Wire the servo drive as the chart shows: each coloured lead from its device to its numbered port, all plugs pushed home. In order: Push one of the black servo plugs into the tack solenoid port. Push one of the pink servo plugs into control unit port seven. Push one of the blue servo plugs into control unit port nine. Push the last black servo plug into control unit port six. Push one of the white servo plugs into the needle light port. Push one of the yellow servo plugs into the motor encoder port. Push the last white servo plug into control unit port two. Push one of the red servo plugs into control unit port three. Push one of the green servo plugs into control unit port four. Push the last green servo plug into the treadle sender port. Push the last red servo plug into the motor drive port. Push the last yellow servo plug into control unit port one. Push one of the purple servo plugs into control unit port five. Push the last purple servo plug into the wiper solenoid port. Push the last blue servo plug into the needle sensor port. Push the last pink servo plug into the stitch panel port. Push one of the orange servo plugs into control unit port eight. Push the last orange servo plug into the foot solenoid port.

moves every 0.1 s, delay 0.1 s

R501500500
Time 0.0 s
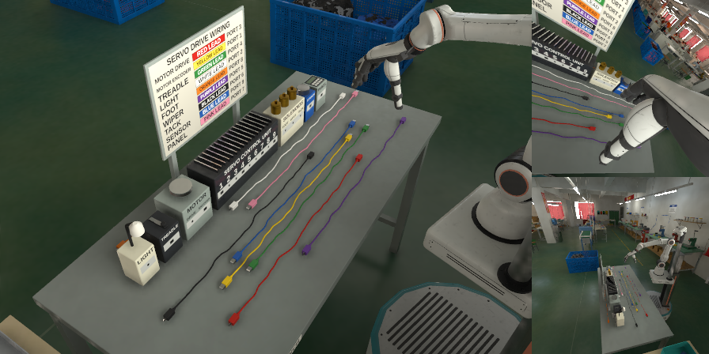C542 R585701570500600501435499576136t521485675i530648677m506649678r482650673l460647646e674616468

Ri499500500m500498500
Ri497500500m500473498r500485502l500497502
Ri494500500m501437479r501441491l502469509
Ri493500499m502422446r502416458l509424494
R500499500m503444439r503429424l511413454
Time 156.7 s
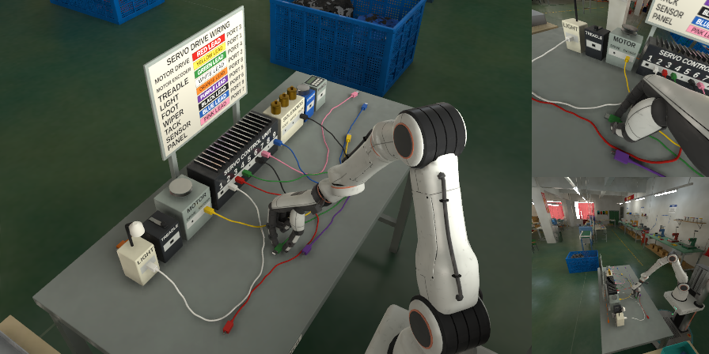C542 R510769479482594473418501558004t522546677i523582679m509562605r486557594l470556585e572629421

Rt500509497i501492497m500500499r500500499l500500499
Rt501517495i503484494m500500496r500500496l500500496
Rt502523493i504479492m500500495l501500496
R500500499m500500495r500500496l501501496
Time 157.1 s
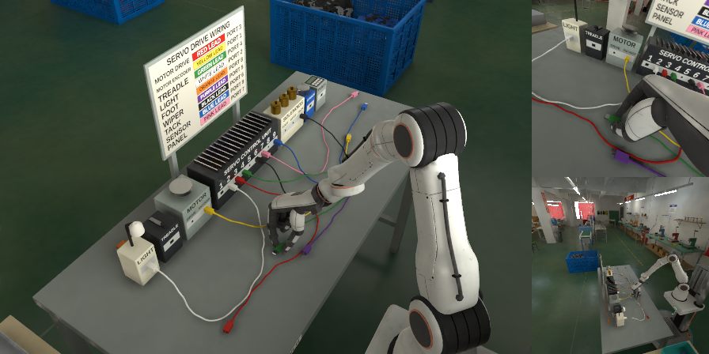C542 R510769479482594473418501558002t522548677i523580678m509562602r486557591l470556582e572629421

R500497498t501522493i503479492m500500495r500500496l501501496
R497487495m500500496r500500496
R494474492500501500500t501515495i501484494m500500496r500501496l500501497
R488465488501504500500t502513496i502487495m500500496r500501496l500501497
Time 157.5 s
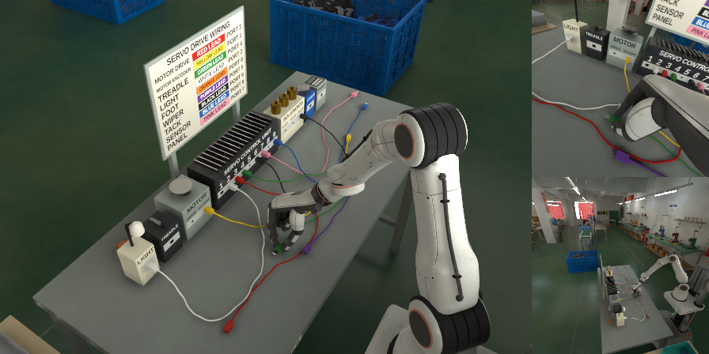C542 R510767478482594472418501558001t521549677i523580678m509562597r486557587l470557578e572627419

R483463486501508499500t502515496i502485495m500500496r500501496l500501497
R478472487501512499500t503517495i503483494m500500496r500501496l500501497
R476486492501515499500t503520494i503481493m500501496l500501497
R475495494501516499500t503521493i504478492r499502498l500501498
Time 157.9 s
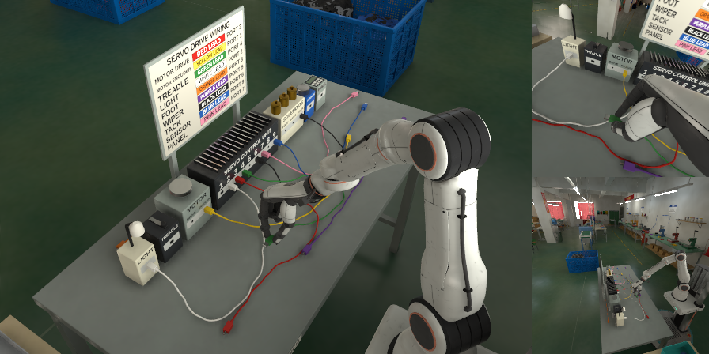C542 R501752473479595477428501569001t521548677i523580678m509562592r486558581l469558574e574620401

R475497494502516499500m500502498
R475497494502517499500r499502499
R476497495502517499500r500502499
R476497495502516499500
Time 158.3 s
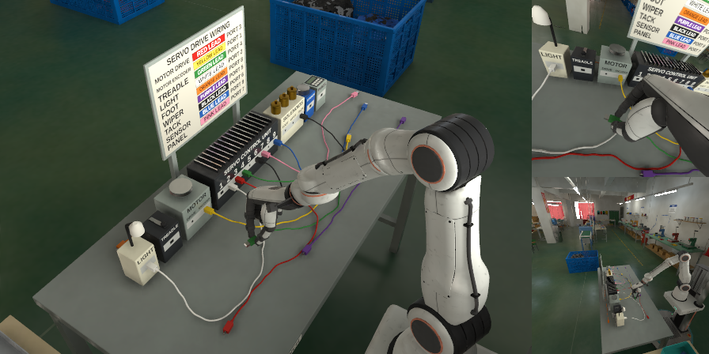C542 R490751471475596484448501585002t521549676i523580679m509564589r486560580l469559572e571619396

R475497495502516499500
R475496495502516499500
R475496495502516499500
R475496495502516500500
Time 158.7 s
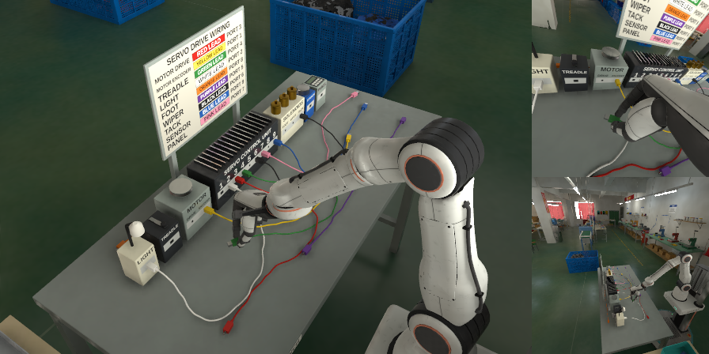C542 R480751469474596492468499595002t521549676i523580679m509564589r486561579l469559572e567619394

R476497495501517500500
R476497495501517500500
R476498495501517500500
R476498495501517501500
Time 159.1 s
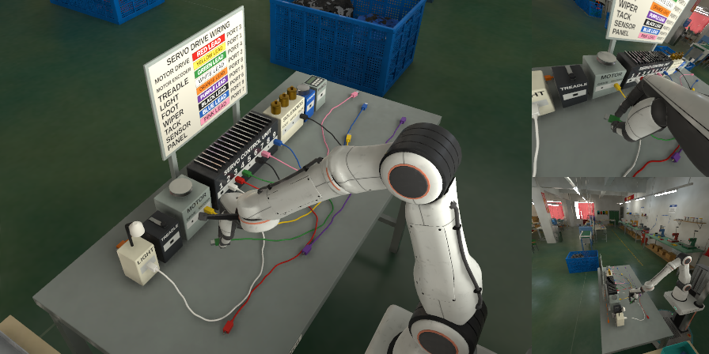C542 R468749467473596502496497600002t521549676i523580679m509564589r486561579l469559572e557622394

R478498495501517501500
R480498496501517501500
R480498496500516502500
R480499496500516502500
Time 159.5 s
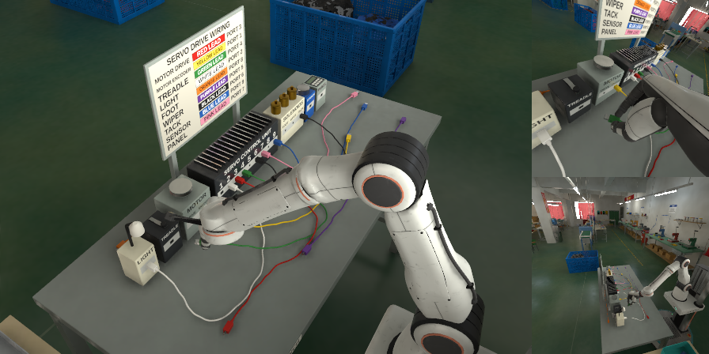C542 R458749466473596510523497597002t521549676i523580679m509564589r486561579l469559572e546627394

R481500497500517502500
R479504498499517503500
R478509500499515503500
R479514503499511502500
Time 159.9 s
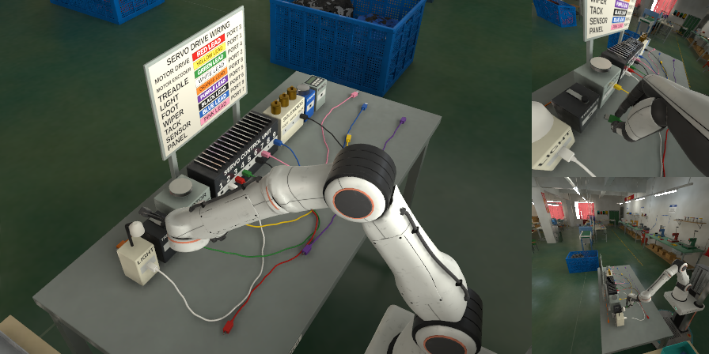C542 R450749465472595515545499589002t521549676i523580679m509564589r486561579l469559572e538632394

R484517506500506501500t504521493
R492511505500502501500
hold
R501497500500500501500
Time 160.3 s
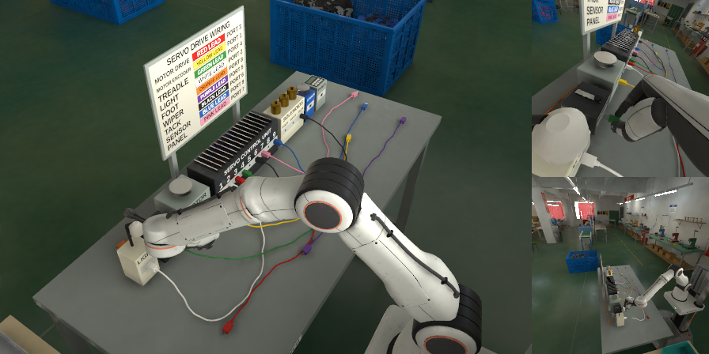C542 R443756466473595518555500584002t522549676i523580679m509564589r486561579l469559572e528640396

Rt503515495i502485494m500500499
Rt503509498i501490497
hold
hold
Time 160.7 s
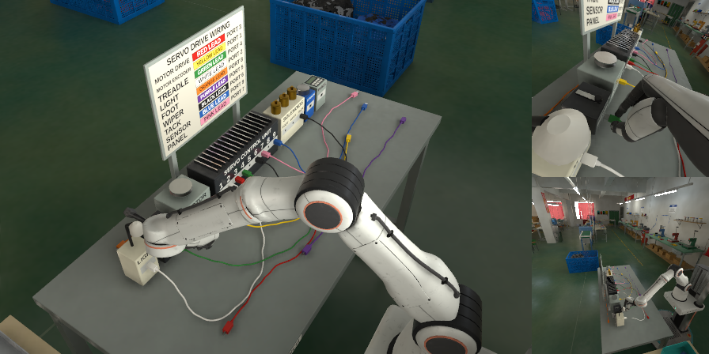C542 R443755466472594518555500584003t523548677i523580679m510564588r486561579l469559572e528640396

Rt501510497
hold
R501499502
R501499503
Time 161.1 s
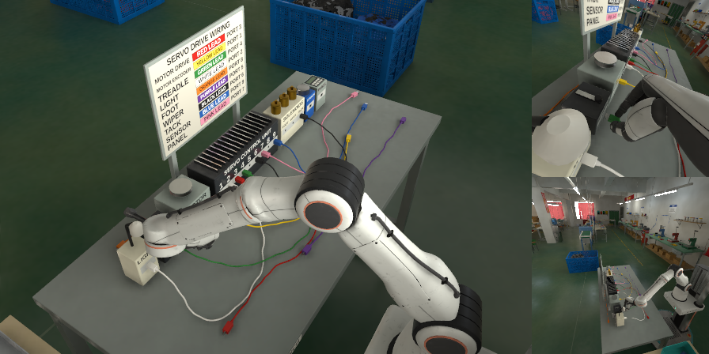C542 R443755466472594518555500584003t523548677i523580679m510564588r486561579l469559572e528640397

R500499504
R498499503
R497499503
R497499502
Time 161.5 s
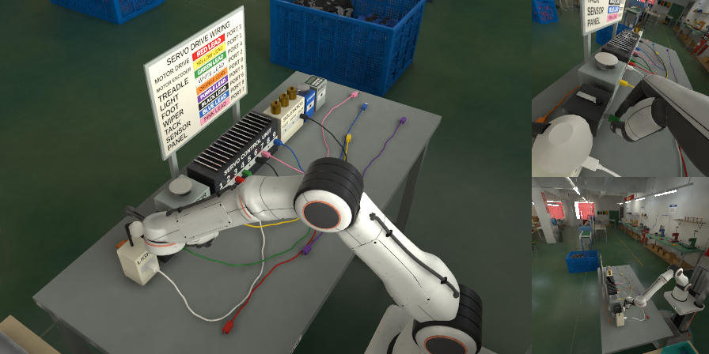C542 R442755468472594518555500584003t523548677i523580679m510564588r486561579l469559572e528641397

hold
R500499501t502511497i501488496m500500501
Rt502513496i502486495
Rt503515496i503484494
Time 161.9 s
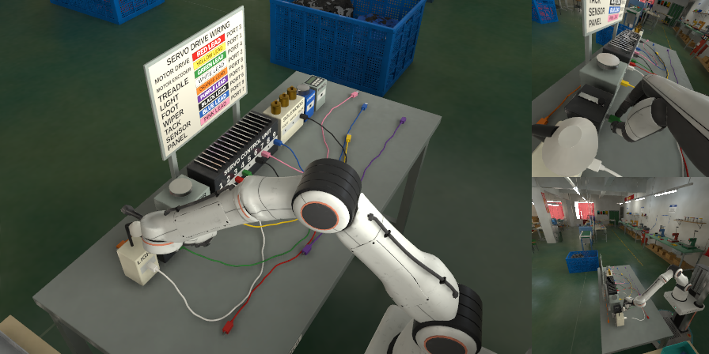C542 R441755468473595518555500583003t522548677i523580679m510564589r486561579l469559572e527641397

R500500500t504520494i504480492
R499500500501503502500t504527491i505474489
R498500499502506503500t504529490i505472488
R498500499502507502500
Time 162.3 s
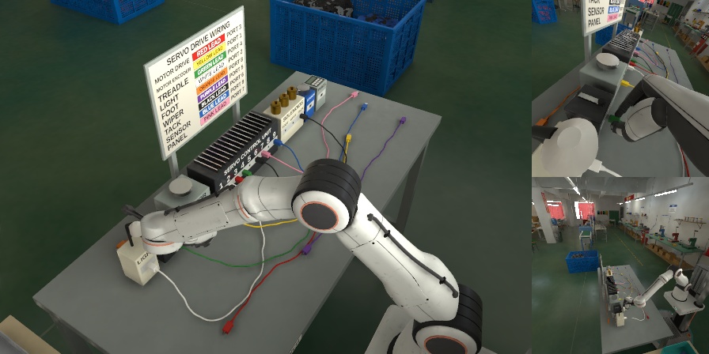C542 R441755469472594519558501582002t522549676i525579678m510564589r486561579l469559572e526642397

R498499499502506502500
R498499501501504502500
R498500501501503501500
R498500502
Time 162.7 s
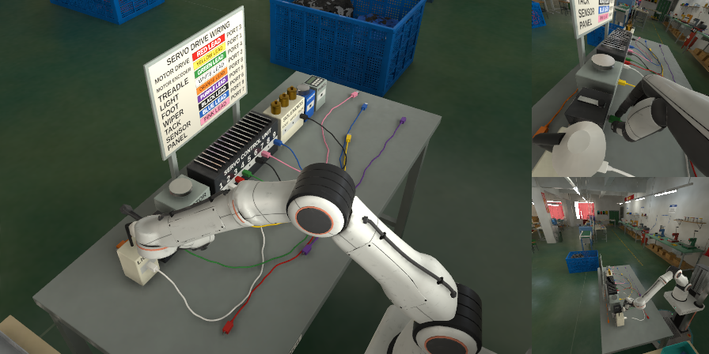C542 R440756468471593523564500577002t520549676i523579678m510564589r486561579l469559572e524644397

R497499502
R497498503
R497499503t507528490
R496499503500499501500
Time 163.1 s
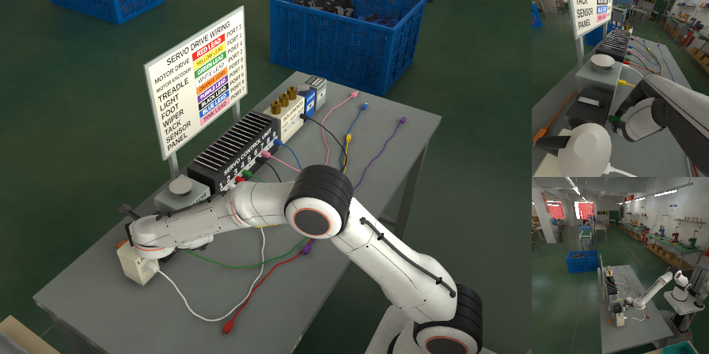C542 R440756469472593524565500576002t519549676i523579678m510564589r486561579l469559572e524645397

hold
R496499503
R496500503
R496499503t508528490
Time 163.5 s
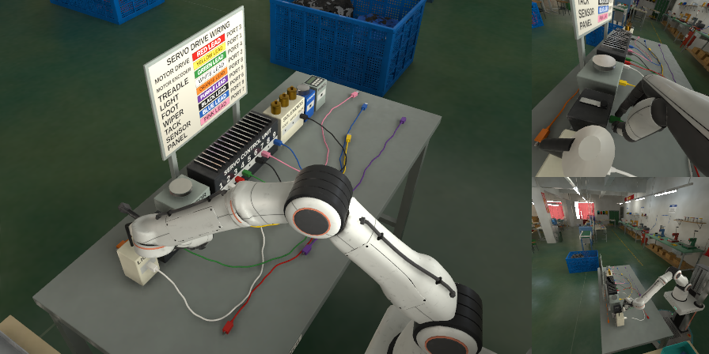C542 R439756469471593524564500577002t520549676i523579678m510564589r486561579l469559572e524645398

R496499503
hold
hold
R498500501t505514496i503486495
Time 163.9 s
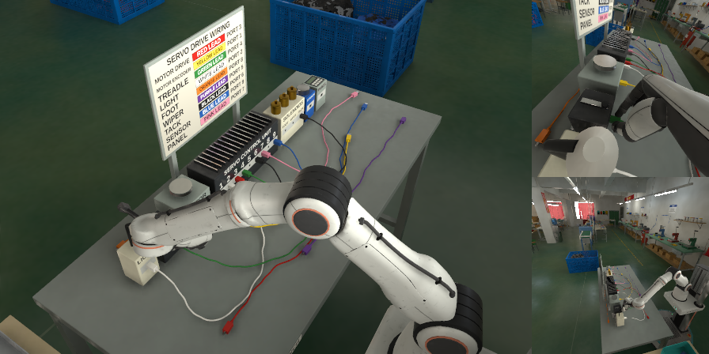C542 R439756470471593524564500576002t519549676i523579678m510564589r486561579l469559572e524645398

R500500500t501500500i500499500
R500500500t500499500i500501500
R500499500t499498500i499501500
R501494499t500498500i500501500
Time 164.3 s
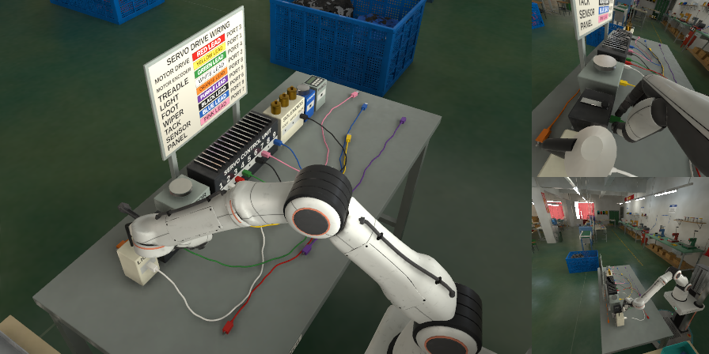C542 R439756470471593524564500577005t519547676i523582679m510564589r486561579l469559572e524645398

R503488498t500498500i499502500
R506479495500498499500t501492500i499510499m500497504r500497504l501498504
R509475493500494498500t502488500i499517499m500499505r500496505l500498504
R511479490501489497500t502488500m499498510r500499507l501498508
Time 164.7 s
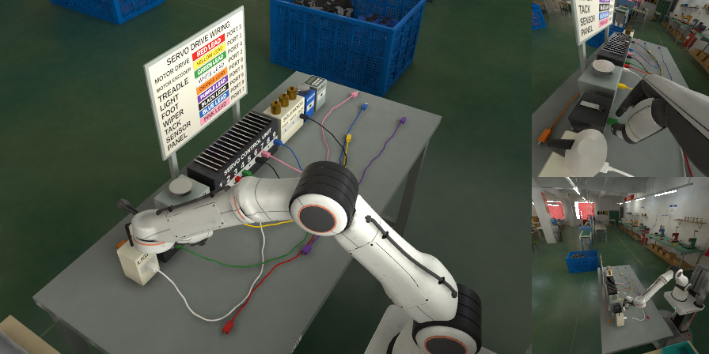C542 R440748468471593523561499579016t520540676i522591678m510562593r486558583l469557575e528640396

R513487487501485496500t501494500m499500507r500499505l501499506
R512494486501483496500i500502500m500500504
R512498487501482497500m500500503r500500503l500500502
R512500487501482497500m500500503r500500503l500500503
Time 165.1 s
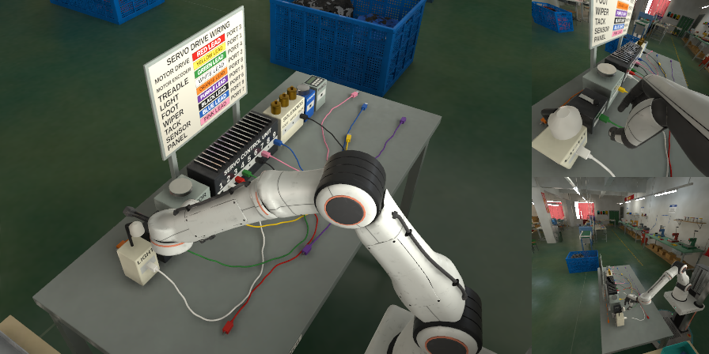C542 R445745462471594517539495592026t521534676i522600678m509562600r486558588l469556581e538631392

R513500487501483497500
R513500487500483497500m500500503r500500503
R513500486500482497500m500500503r500500503l501499501
R513500486500483498500m500500503
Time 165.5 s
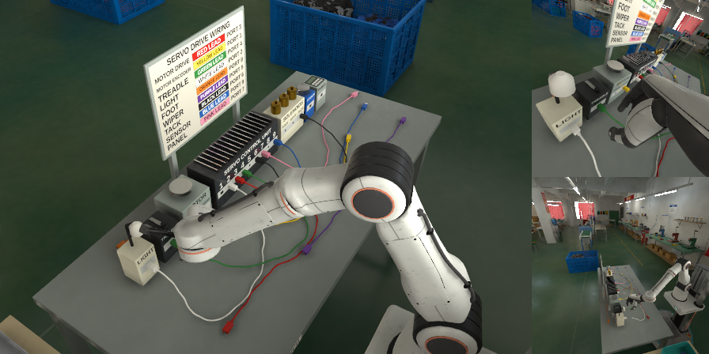C542 R450745455472595511513492599026t521534676i522600678m509562603r486558592l469556584e547626389

R513500485500483498500r500499502
R513500486499483498500
R514500485499482498500
R514500485499482499500
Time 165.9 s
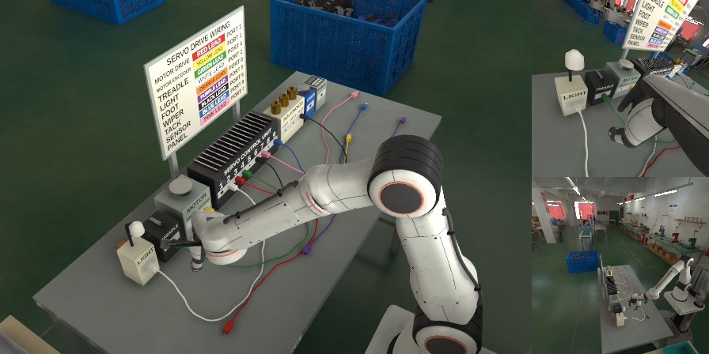C542 R455746449473596505489492599026t521534676i522600678m509562605r486557594l470555584e554622388

R514500485499482499500
R515501485499482499500
R515501484498482499500
R515500483498482499500
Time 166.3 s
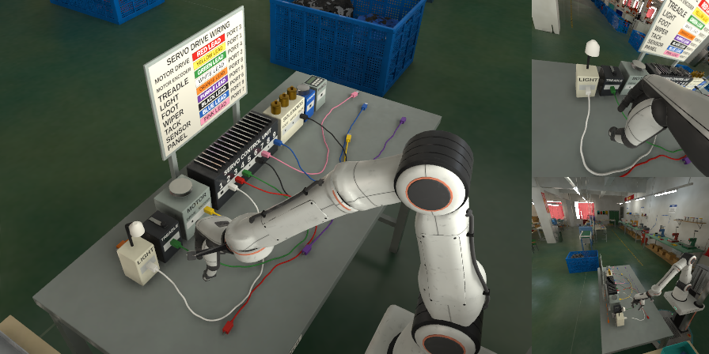C542 R461747442475597497462493592026t521534676i522600678m509562605r486557594l470555584e564619386

R514500484498483500500
R514501484498483500500
R515502483498482499500
R515501483498482499500
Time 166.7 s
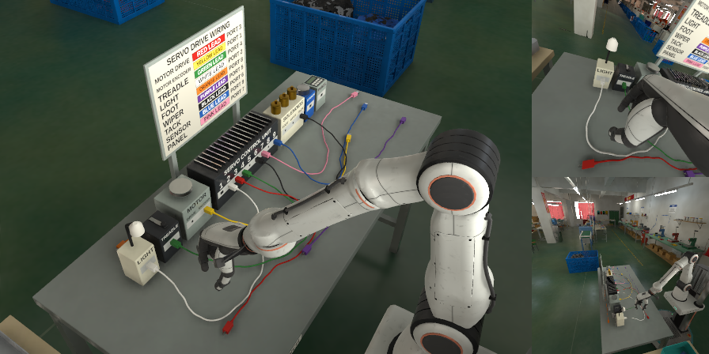C542 R468747433479597488436496577026t521534676i522600678m509562605r486557594l470555584e573617384

R514502483498482499500
R514502483498482499500
R514503484497482499500
R513505484497483499500
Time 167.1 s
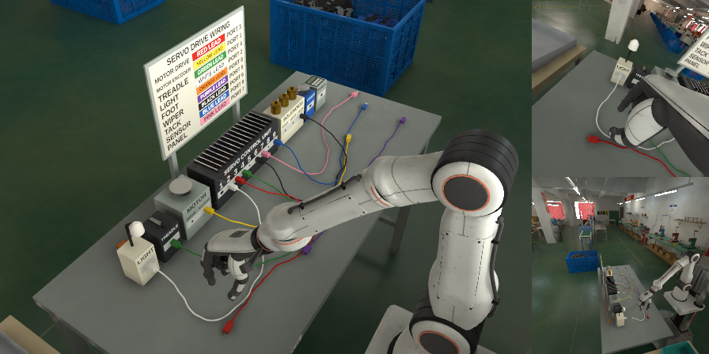C542 R474748425485597481418498557026t521534676i522600678m509562605r486557594l470555584e577616383

R512510485497484499500
R509517489498488500500
R505522494498493500500
R503519498499497500500
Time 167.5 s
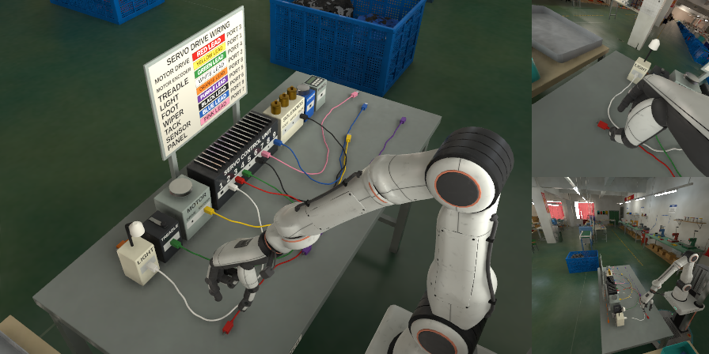C542 R479755420490597476409500540026t521534676i522600678m509562605r486557594l470555584e573617386

R502513500
R501506500
hold
hold
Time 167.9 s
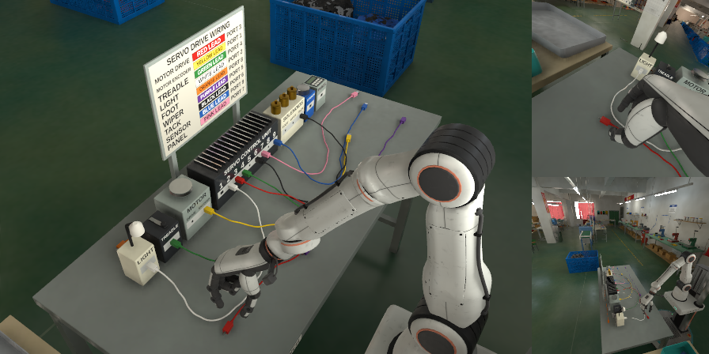C542 R479759420490597476408501540026t521534676i522600678m509562605r486557594l470555584e570618389

hold
R499504495500501500500t500505500i499496500
R497509490500502500500
R497511489500502500500i499495500
R498512491499502500500t500504500i500495500
